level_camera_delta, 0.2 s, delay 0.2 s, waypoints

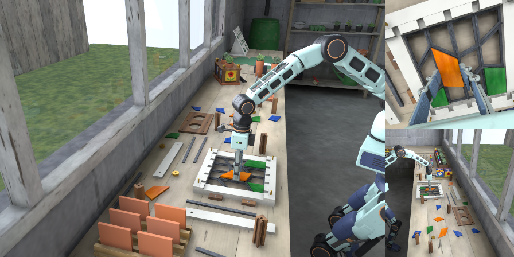R 184 662 992, 0 100 0, 26 0 97, 51. Base. Camera 708, 0 43 90, 100 -1 0

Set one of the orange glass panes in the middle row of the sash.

R499503500500500500494
